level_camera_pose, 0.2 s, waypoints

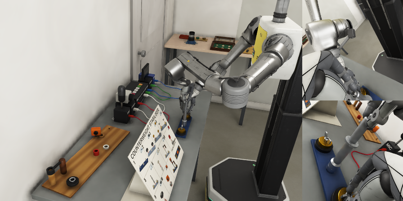R 231 833 1400, 0 100 -1, -91 -1 -42, 2, tips 16 36 134, 20 60 135, 7 48 68, -11 47 61. L 211 710 1325, 1 100 0, -68 0 -74, 6, tips 16 -35 134, 17 -66 135, 7 -47 80, -10 -43 72. Base. Camera 1703, 1 48 88, 100 -3 0
R558708600500600499409499458002t500500500i500500500m500500500r500500500 L553677581501600500432500426006t500500500i500500500m500500500r500500500 B500500500

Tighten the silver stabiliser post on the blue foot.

R558711600500600500409500458000t502521493i500482493 L553680581500600500432500427002t500498500i500504500m500500501
